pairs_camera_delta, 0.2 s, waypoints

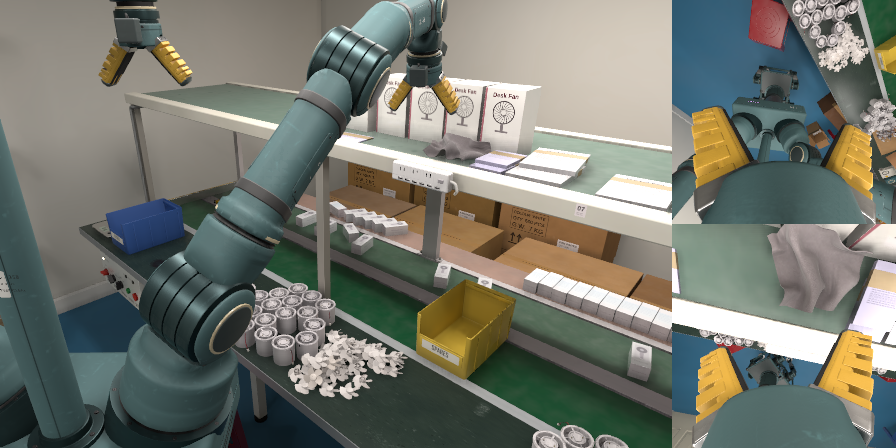R 185 -241 986, 10 81 58, 92 15 -36, 85. L -323 -239 803, 0 91 41, 100 -1 1, 87. Camera 796, 0 -91 -40

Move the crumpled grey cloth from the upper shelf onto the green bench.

R: position x=+17 y=+11 z=+48 rotation rx=+1.5 ry=+1.0 rz=-1.2 grip=-35 | L: position x=+0 y=+0 z=+0 grip=+1
